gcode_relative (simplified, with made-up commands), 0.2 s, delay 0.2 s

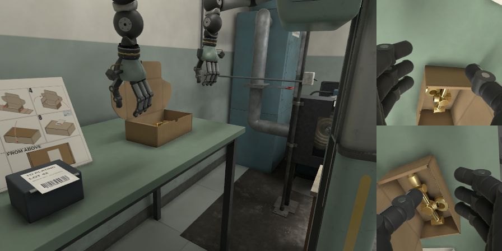R 421 -270 239, 13 -1 -99, -90 43 -12, 36, tips 0 -28 145, 23 25 147, 0 25 146, -23 25 147. L 514 140 190, 15 -15 -98, 99 1 15, 59, tips 0 39 145, 23 -38 147, 0 -37 147, -23 -38 147. Base. Camera 75 722 336, 37 -89 -28, -92 -39 2

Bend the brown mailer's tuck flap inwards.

T1 G91 G1 X36.0 Y18.4 Z21.5 A-1.7 B-1.7 C5.3 S30.2
T1 M100 (thumb) 0.0 0.0 0.1
T1 M100 (index) 0.0 -0.2 0.5
T1 M100 (middle) 0.0 -0.5 0.4
T1 M100 (ring) 0.0 -0.1 0.6
T2 G91 G1 X42.2 Y-15.0 Z12.8 A0.8 B-4.5 C-11.1 S59.9
